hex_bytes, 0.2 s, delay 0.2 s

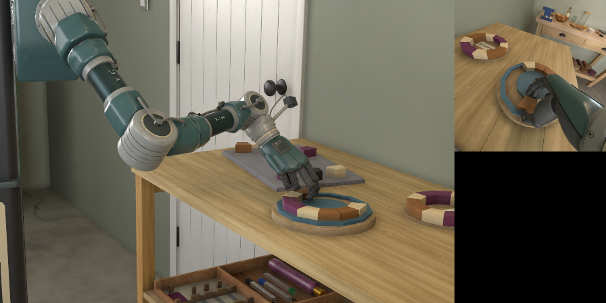R 186 521 1653, 34 92 19, 50 -1 -87, 41, tips 14 19 124, 24 74 125, 6 75 125, -10 40 63, -22 40 58. Base. Camera 565, 0 25 97, 100 -2 0

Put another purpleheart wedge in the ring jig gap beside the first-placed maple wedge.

8237FF7AF80080080090380C7F280080080E80080080080080080080C80A7F380C800800800
